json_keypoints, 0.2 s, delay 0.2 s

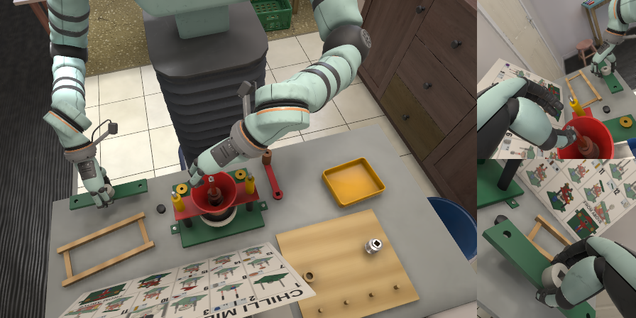R 356 -334 60, 0 0 -100, 100 0 0, 31, tips 13 17 104, 18 60 105, 3 60 105. L 467 -80 241, -23 -16 -96, -35 94 -7, 32, tips 13 -17 104, 18 -62 105, 4 -62 105. Base. Camera 754 -83 734, -52 11 -85, 25 97 -3
{"right": {"points": [356.7, -334.5, 179.9, 330.8, -334.3, 60.0, 381.5, -334.0, 59.8], "thumb": [13.4, 16.9, 104.4], "index": [18.3, 59.9, 105.2], "middle": [3.5, 60.3, 105.0]}, "left": {"points": [495.4, -61.0, 356.0, 458.5, -55.4, 239.1, 476.4, -103.9, 242.6], "thumb": [12.8, -17.4, 104.3], "index": [17.5, -61.7, 105.5], "middle": [3.6, -61.8, 105.1]}, "base": [0.0, 0.0, 0.000]}

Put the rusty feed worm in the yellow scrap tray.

{"right": {"points": [354.0, -338.4, 145.5, 335.8, -338.3, 25.6, 371.5, -338.2, 25.5], "thumb": [15.3, 34.9, 100.3], "index": [17.7, 48.1, 102.2], "middle": [3.6, 54.9, 103.9]}, "left": {"points": [495.3, -60.6, 356.1, 458.3, -54.8, 239.1, 476.4, -103.6, 242.6], "thumb": [12.9, -17.0, 104.4], "index": [17.5, -61.9, 105.5], "middle": [3.6, -62.0, 105.2]}, "base": [0.1, 0.2, 0.000]}
